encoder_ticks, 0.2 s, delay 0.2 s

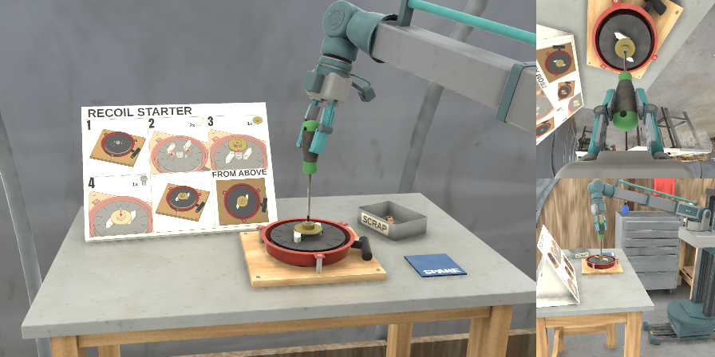R joints -26 102 243 243 18 -100 -82, 858 469 1098, -11 29 -95, -93 -36 -1, 32. Torso joints 624. Camera -147 705 1341, 95 -14 -29, -15 -99 1
1754,3210,243,243,2257,914,1116,32,624

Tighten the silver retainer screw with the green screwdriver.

1717,3217,214,214,2098,1079,1884,0,624
